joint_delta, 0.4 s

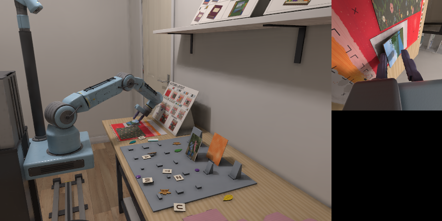R joints -26 69 6 57 -23 113 79, 524 327 24, -67 -1 -74, -74 1 67, 30. Torso joints 500. Base. Camera 114 -1167 541, 37 89 -28, 93 -38 0

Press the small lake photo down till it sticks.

R502503498464474548479486
